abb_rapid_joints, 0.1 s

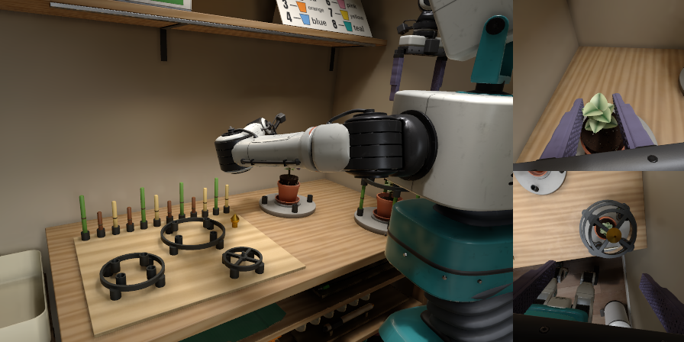R joints 140 26 -109 76 132 -106 48, 440 -160 431, 0 0 -100, 0 -100 0, 128. L joints 74 34 -73 66 -74 43 -38, 702 97 164, 48 -67 -57, -82 -58 0, 43. Torso joints 393. Base. Camera -413 571 483, 92 -28 -28, -28 -96 5
T_ROB_R: MoveAbsJ [140.4,26.1,-109.4,75.6,132.0,-106.1,47.7], vmax, fine, tool0;
T_ROB_R: g_MoveTo 128.0;
T_ROB_L: MoveAbsJ [74.2,34.4,-73.3,65.9,-74.5,43.3,-38.3], vmax, fine, tool0;
T_ROB_L: g_MoveTo 43.4;
Set_torso [392.6];
Set_base [0.0,0.0,0.0];

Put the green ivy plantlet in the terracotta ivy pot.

T_ROB_L: MoveAbsJ [72.0,33.8,-73.1,64.8,-74.3,42.0,-40.3], vmax, fine, tool0;
T_ROB_L: g_MoveTo 33.4;
